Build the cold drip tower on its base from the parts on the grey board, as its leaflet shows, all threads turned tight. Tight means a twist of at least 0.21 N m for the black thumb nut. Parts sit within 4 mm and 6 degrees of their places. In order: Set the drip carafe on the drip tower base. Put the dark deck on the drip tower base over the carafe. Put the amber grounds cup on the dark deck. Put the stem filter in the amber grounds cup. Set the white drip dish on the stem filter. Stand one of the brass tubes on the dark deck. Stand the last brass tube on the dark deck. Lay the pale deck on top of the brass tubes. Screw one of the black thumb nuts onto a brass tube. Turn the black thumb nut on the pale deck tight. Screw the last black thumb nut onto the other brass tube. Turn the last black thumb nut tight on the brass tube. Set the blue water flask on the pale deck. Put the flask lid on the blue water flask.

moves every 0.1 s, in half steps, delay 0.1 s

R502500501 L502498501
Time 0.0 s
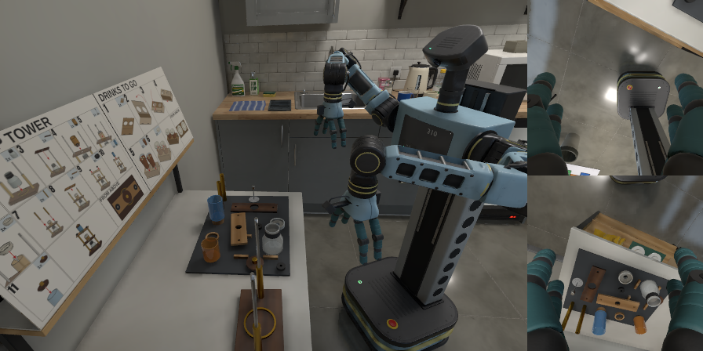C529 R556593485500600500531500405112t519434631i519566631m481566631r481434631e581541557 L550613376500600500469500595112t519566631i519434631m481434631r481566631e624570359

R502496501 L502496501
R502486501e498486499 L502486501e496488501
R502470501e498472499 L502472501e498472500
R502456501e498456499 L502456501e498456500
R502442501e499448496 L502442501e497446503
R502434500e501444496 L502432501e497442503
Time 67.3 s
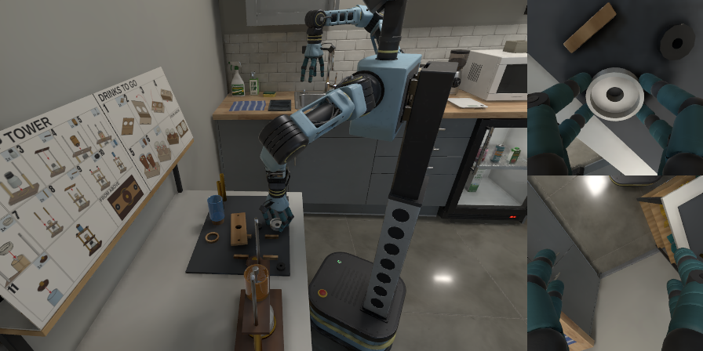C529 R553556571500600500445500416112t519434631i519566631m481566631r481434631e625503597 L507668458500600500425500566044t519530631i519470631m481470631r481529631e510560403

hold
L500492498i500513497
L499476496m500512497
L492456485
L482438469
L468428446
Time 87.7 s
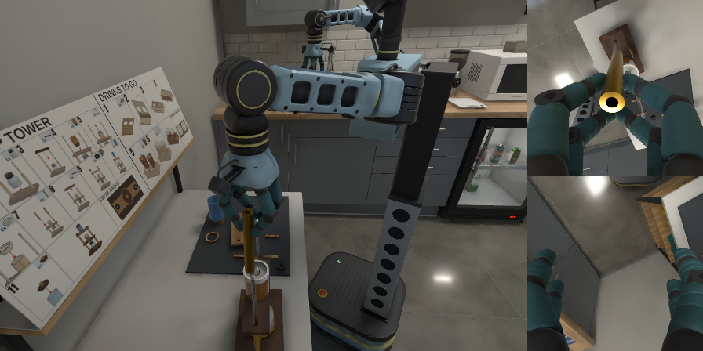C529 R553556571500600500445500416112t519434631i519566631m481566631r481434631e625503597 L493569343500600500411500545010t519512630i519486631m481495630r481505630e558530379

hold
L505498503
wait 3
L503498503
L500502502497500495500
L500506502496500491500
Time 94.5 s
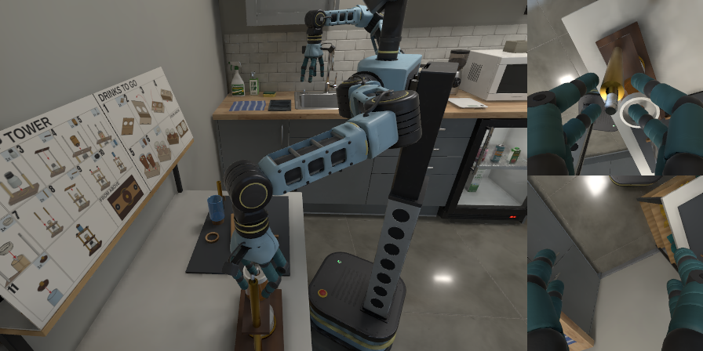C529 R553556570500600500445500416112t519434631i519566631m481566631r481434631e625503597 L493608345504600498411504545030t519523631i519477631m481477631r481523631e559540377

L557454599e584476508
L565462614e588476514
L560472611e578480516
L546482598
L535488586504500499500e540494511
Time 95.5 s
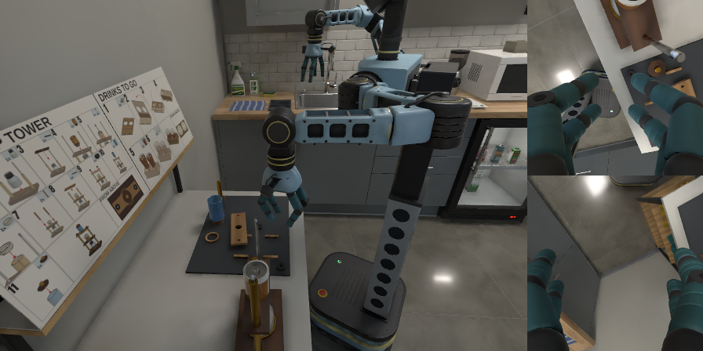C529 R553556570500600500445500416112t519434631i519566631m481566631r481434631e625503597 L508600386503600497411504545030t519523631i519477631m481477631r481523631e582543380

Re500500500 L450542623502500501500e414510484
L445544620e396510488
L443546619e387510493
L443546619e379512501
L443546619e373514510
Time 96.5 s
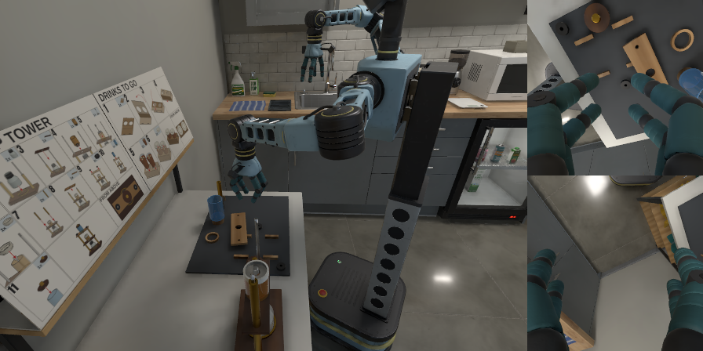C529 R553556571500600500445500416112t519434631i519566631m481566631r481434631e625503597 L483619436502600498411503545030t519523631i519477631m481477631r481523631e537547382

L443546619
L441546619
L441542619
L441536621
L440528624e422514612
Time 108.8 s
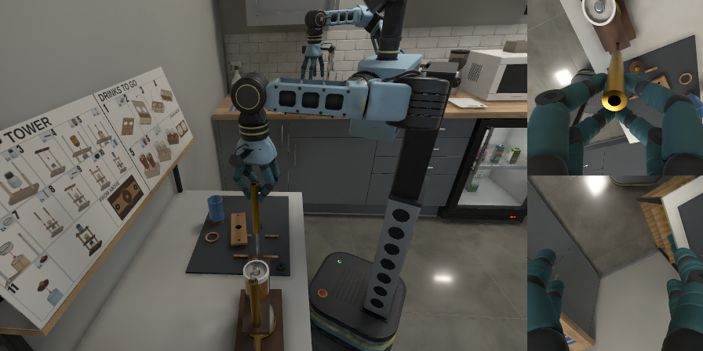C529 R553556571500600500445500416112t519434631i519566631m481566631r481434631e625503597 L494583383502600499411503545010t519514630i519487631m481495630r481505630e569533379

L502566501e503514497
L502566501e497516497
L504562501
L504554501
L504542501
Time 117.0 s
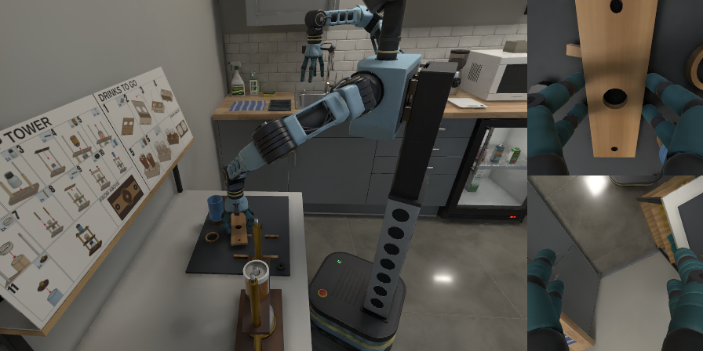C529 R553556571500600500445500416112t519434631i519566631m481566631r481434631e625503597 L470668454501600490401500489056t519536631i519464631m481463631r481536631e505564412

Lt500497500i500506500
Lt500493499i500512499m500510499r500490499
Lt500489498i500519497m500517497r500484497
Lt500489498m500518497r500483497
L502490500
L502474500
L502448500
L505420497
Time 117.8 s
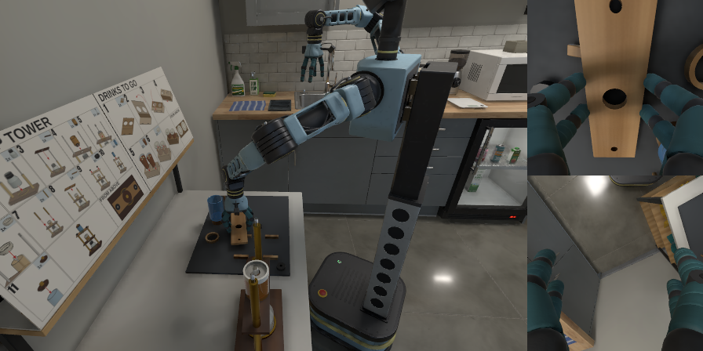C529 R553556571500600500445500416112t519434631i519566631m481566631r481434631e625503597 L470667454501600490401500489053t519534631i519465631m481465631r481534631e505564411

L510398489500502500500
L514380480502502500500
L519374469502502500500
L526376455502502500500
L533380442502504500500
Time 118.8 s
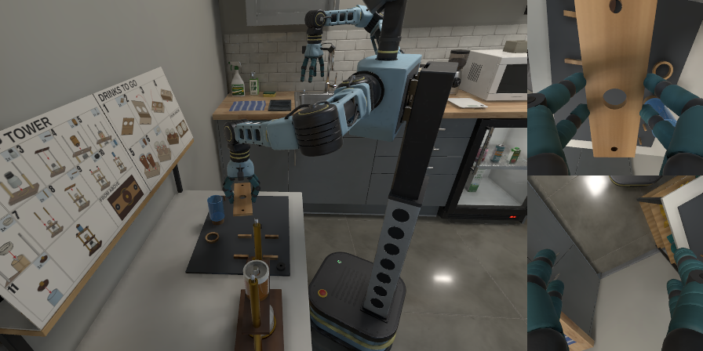C529 R553556571500600500445500416112t519434631i519566631m481566631r481434631e625503597 L479621438499600493400498493053t519534631i519465631m481465631r481534631e529547386

L539396416
L534402409501504498500
L527410401502504500500
L521418392502506500500e577504485
L515428383
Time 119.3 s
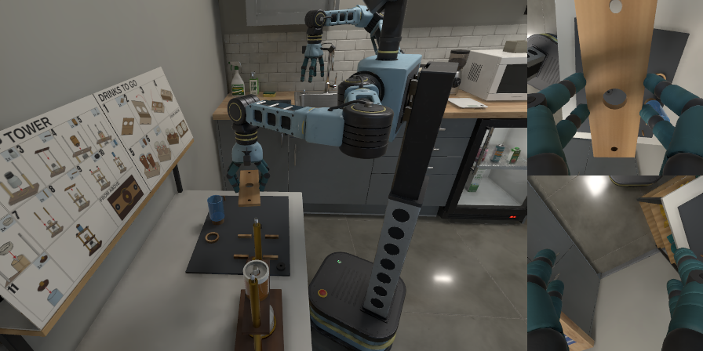C529 R553556571500600500445500416112t519434631i519566631m481566631r481434631e625503597 L486600420499600496400499496053t519534631i519465631m481465631r481534631e549545378

L511436378501504498500
L508448374503504497500
L509460370e543476500
L510476366502504500500e537476501
L512494363e531488501
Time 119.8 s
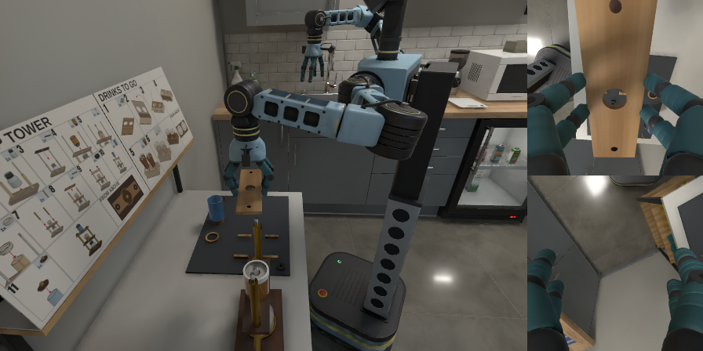C529 R553556571500600500445500416112t519434631i519566631m481566631r481434631e625504597 L488587394500600499400500499053t519534631i519465631m481465631r481534631e562545377

L513510367500504502500
L516528371
L513534386
L513530408
L510520438
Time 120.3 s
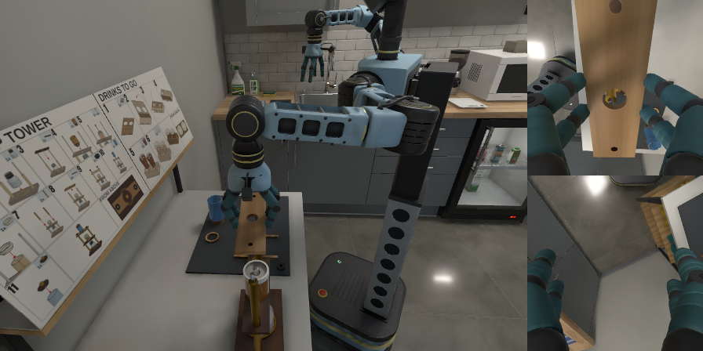C529 R553556570500600500445500416112t519434631i519566631m481566631r481434631e625503597 L490590366499600501400499502053t519534631i519465631m481465631r481534631e566543377

L508510467
hold
L503500497
hold
hold
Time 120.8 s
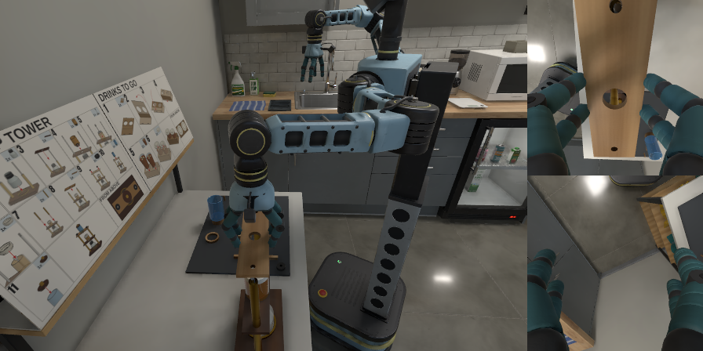C529 R553556571500600500445500416112t519434631i519566631m481566631r481434631e625503597 L491593358499600500400499502053t519534631i519465631m481465631r481534631e566543377

L502500500
L500502500500502498500
L500504500
L500506500500502498500
L502508500
L502510501
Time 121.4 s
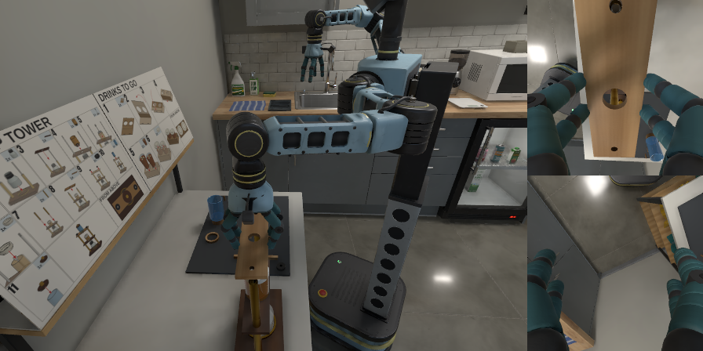C529 R553556571500600500445500416112t519434631i519566631m481566631r481434631e625503597 L491594358500600499400500503053t519534631i519465631m481465631r481534631e565543377

L502510501
L502512501
L502512501
L502512501e500508500
L504512501e502512500
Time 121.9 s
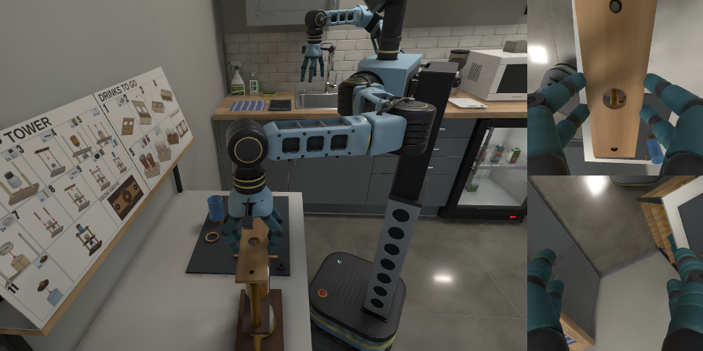C529 R553556571500600500445500416112t519434631i519566631m481566631r481434631e625503597 L491596358500600499400500503053t519534631i519465631m481465631r481534631e565544377

L504510501
L502510501
L502512500
L502512500
L502512500
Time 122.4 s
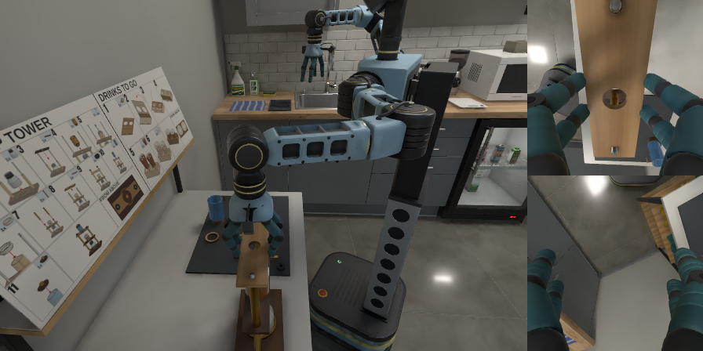C529 R553556571500600500445500416112t519434631i519566631m481566631r481434631e625503597 L491599358500600499400500503053t519534631i519465631m481465631r481534631e565545377

L502508501
hold
L502498500
hold
hold
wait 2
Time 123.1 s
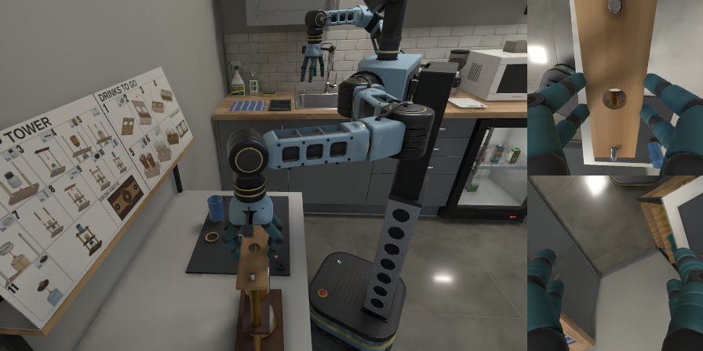C529 R553556571500600500445500416112t519434631i519566631m481566631r481434631e625503597 L491600358500600499400500503053t519535631i519465631m481465631r481535631e565546377

hold
L504498501t500495500i500510499m500509499r500491499
Lt500499500i500501500m500501500r500499500
Lt500502500i500498500m500498500r500502500
Lt500504500i500496500m500496500r500504500
Lt500507500i500493500m500493500r500507500
Lt500507500r500507500
Lt500504500i500496500m500496500r500504500
Lt500501500
hold
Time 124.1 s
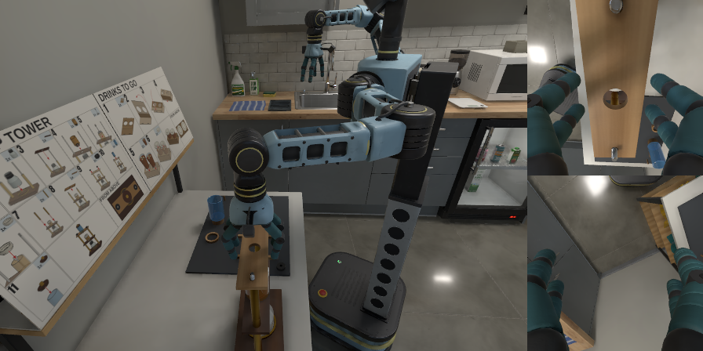C529 R553556571500600500445500416112t519434631i519566631m481566631r481434631e625503597 L491600358500600499400500503068t519542631i519458631m481458631r481542631e565545377

hold
L502494501
L502482501
L502472501
L502468501
L502474501
hold
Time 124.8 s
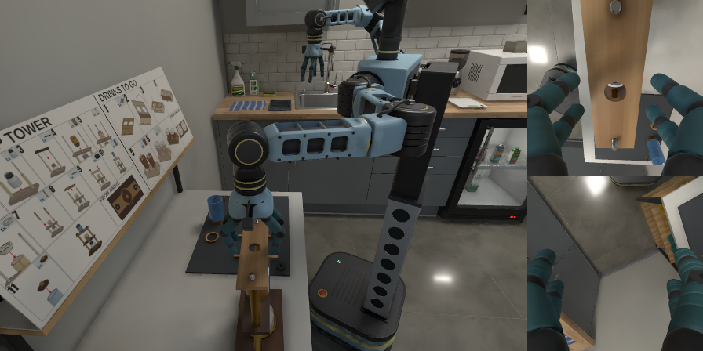C529 R553556571500600500445500416112t519434631i519566631m481566631r481434631e625503597 L491596358500600499400500503068t519542631i519458631m481458631r481542631e565544377

L502492500
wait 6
L502498501
hold
hold
L500494527t500489500i500510500m500511500r500489500
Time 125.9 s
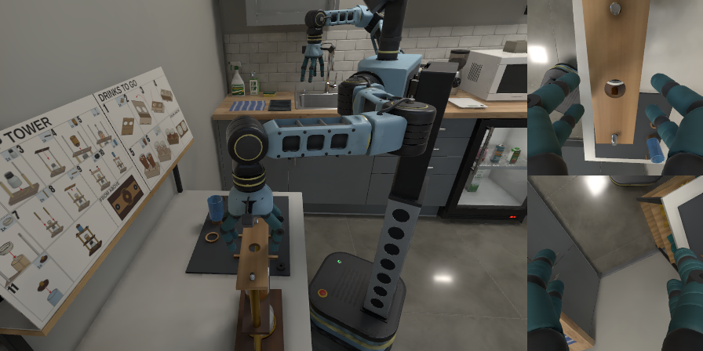C529 R553556571500600500445500416112t519434631i519566631m481566631r481434631e625503597 L491595358500600499400500503068t519542631i519458631m481458631r481542631e565544377

L497490554500496500500t500488500i500511500m500512500r500488500
L492482586500492500500t500488500i500511500m500512500r500488500e500500500
L488478610500490500500t500488500i500512500m500512500r500488500e494504499
L487476623502486500500t500492500r500492500
L484476629502484500500t500491498i500514497m500514497r500486497
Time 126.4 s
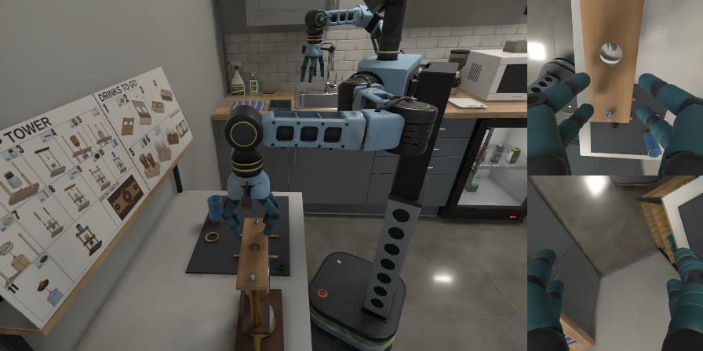C529 R553556571500600500445500416112t519434631i519566631m481566631r481434631e625504597 L489593370500600499400500499043t519529631i519469632m481470631r481530631e565544377

L487478631502480500500t500496500i500505499m500504500r500496500
L487484633502478500500t500490497i500516495m500515495r500485495
L491500632502478500500t500480493i500529487m500528487r500472487e451500504
L492522628502478500500t500496499i500508498m500508498r500492498e448506505
L498550618502476500500t500507503i500490504m500491504r500509504
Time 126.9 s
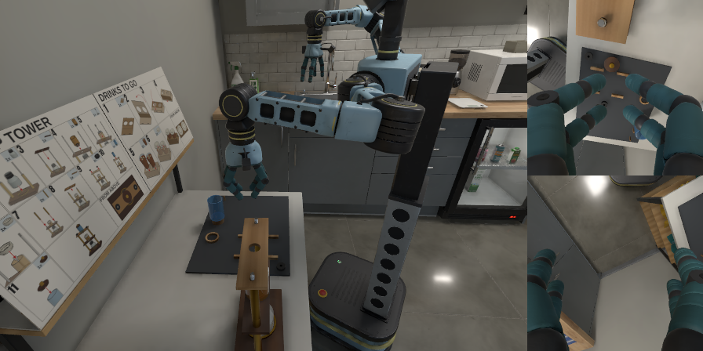C529 R553556571500600500445500416112t519434631i519566631m481566631r481434631e625503597 L485589398500600499401500485009t519514628i519488627m481488627r481512627e558543377

L503572606502474501500i500483507m500485506r500515506
L508592593502474501500
L510602582502474501500
L510608576502474501500
L512610573502474501500e446512513
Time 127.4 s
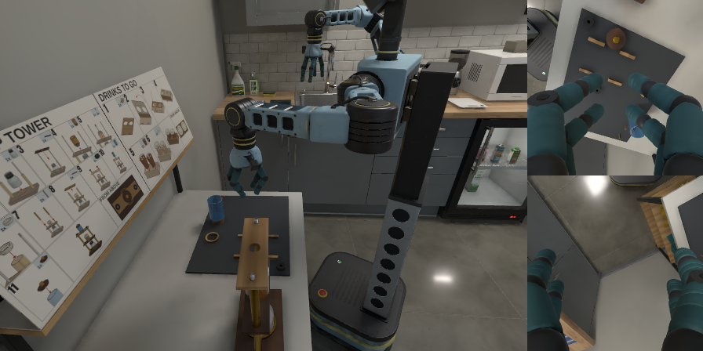C529 R553556571500600500445500416112t519434631i519566631m481566631r481434631e625504597 L485605420500600499405500467024t519520631i519480631m481480631r481520631e548543378

L514612573502476501500e439518519
L512612573502476501500
L514612573502478501500
L514610573502478501500
L511610571502480501500
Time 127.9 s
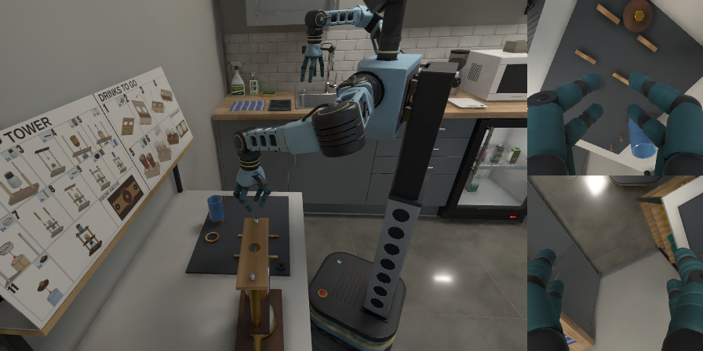C529 R553556571500600500445500416112t519434631i519566631m481566631r481434631e625504597 L487629436500600499413500451025t519521631i519479631m481479631r481521631e534546383

L511610571500482502500
L511610569500484502500
L512604567500486502500
L510586557
L508564543502494501500
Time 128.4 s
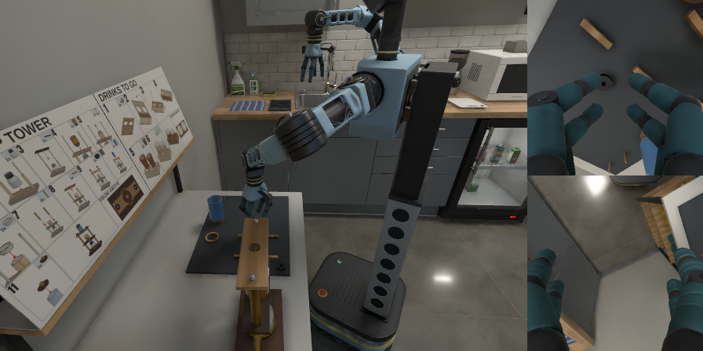C529 R553556571500600500445500416112t519434631i519566631m481566631r481434631e625504597 L488652451500600499420500440025t519521631i519479631m481479631r481521631e517554395

L506538525
L505518511
hold
hold
hold
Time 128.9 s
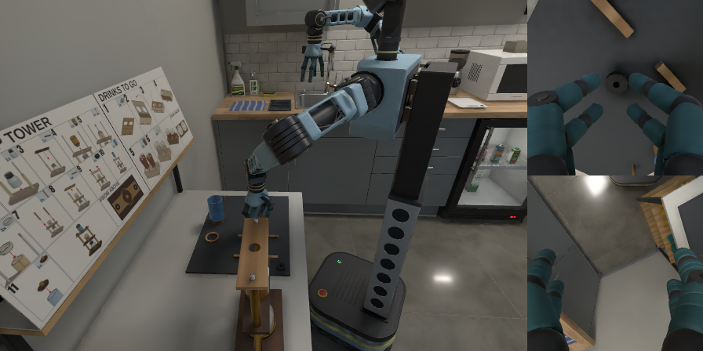C529 R553556571500600500445500416112t519434631i519566631m481566631r481434631e625504597 L489661456500600500422500438025t519521631i519479631m481479631r481521631e512559400

hold
hold
L500498500
hold
hold
L502500500
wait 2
L502518500498500500500
L502538500e485514522
L502544501e483516525
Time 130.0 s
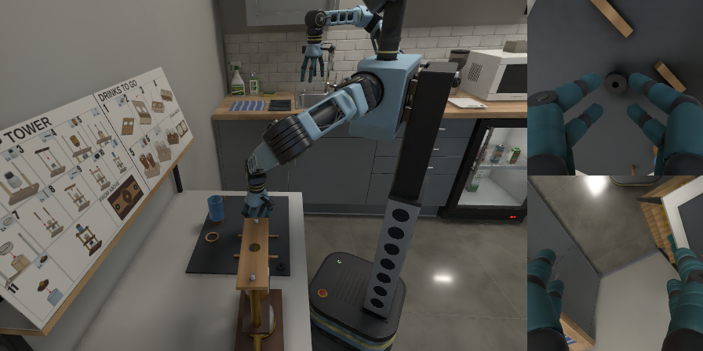C529 R553556571500600500445500416112t519434631i519566631m481566631r481434631e625504597 L489662456500600500422500438025t519521631i519479631m481479631r481521631e512559401

L502536500e487514522
L502522500
hold
hold
hold
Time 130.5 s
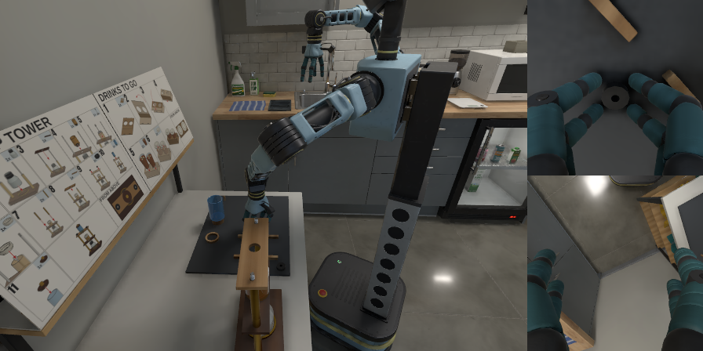C529 R553556571500600500445500416112t519434631i519566631m481566631r481434631e625503597 L489669456500600500422500438025t519521631i519479631m481479631r481521631e509562405

hold
Lt500495500i500506500m500505500r500496500
hold
Lt500495500r500496500
Lt500495500i500506500m500505500r500496500
Lt500495500i500506500m500505500r500496500
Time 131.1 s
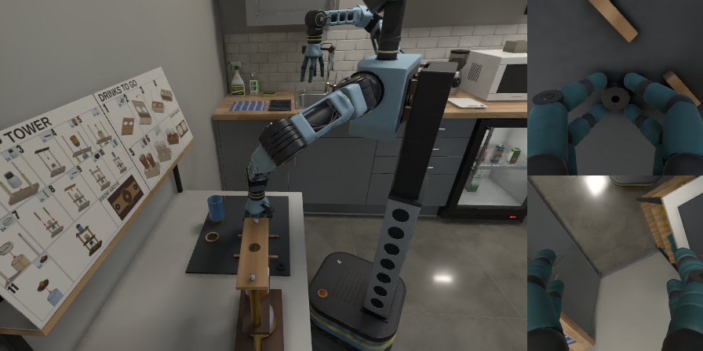C529 R553556571500600500445500416112t519434631i519566631m481566631r481434631e625503597 L489669456500600500422500438015t519516631i519485631m481484631r481517631e509562405

Lt500495500r500496500
Lt500495500i500506500m500505500r500496500
Lt500495500i500506500m500505500r500496500
Lt500495500i500506500m500505500r500496500
Lt500500499i500501500m500499500r500495500
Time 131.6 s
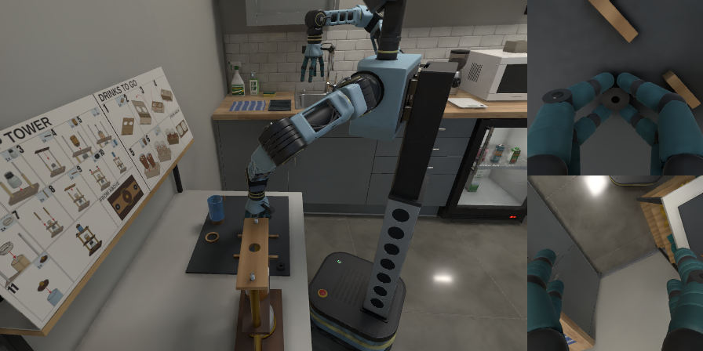C529 R553556571500600500445500416112t519434631i519566631m481566631r481434631e625503597 L489669456500600500422500438001t519509631i519492632m481489631r481512631e509562405

Lt500497498i500505497m500504498r500496498
Lt500495497i500509495m500509496r500492496
Lt500495498i500508496m500508497r500494497
Lt500497499i500505498m500506498r500496498
L502496500
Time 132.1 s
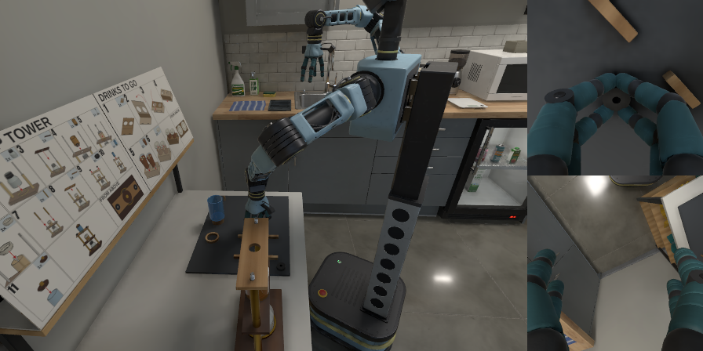C529 R553556571500600500445500416112t519434631i519566631m481566631r481434631e625503597 L489669456500600500422500438000t519507630i519494630m481491631r481510630e509562405

L501482498
L502464493
L504440481500498500500
L504420464500494500500
L503404444500486500500i500506498m500504498r500496499
